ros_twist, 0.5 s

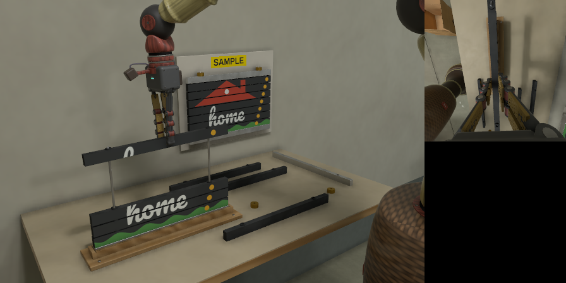R 677 155 279, -3 -1 -100, 94 -33 -3, 14. Base. Camera 20 820 538, 59 -76 -29, -80 -61 -2

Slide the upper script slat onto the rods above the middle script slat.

twist: {linear: {x: 0.004, y: 0.000, z: -0.135}, angular: {x: 0.01, y: -0.07, z: 0.00}}
gripper: {position: 0.000}
cmd_vel: {linear: {x: 0.000, y: 0.000}, angular: {z: 0.000}}
